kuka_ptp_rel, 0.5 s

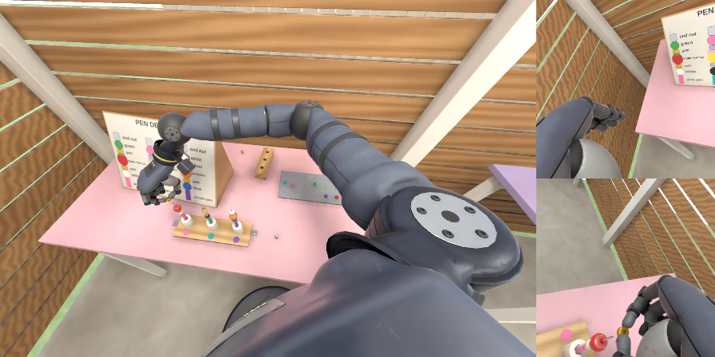R joints 80 23 -84 90 97 -58 -28, 503 46 177, 1 0 -100, 0 100 0, 2, tips 18 33 107, 19 56 109, 7 44 66, -10 41 60, -21 40 54. L joints 102 76 -60 116 87 -98 38, 445 353 442, 0 0 -100, -100 0 0, 96, tips 15 12 123, 21 -106 124, 4 -106 125, -13 -107 122, -28 -104 102. Torso joints 720. Base. Head -34 52. Camera 112 -43 625, 51 -35 -79, -56 -83 0

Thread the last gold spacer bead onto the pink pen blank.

R: PTP_REL {A1 2.01, A2 -1.85, A3 -2.29, A4 -0.31, A5 -2.24, A6 -3.24, A7 3.21}
R: GRIP(0.0)
L: PTP_REL {A1 0.07, A2 -0.18, A3 0.00, A4 0.05, A5 -0.04, A6 -0.13, A7 0.18}
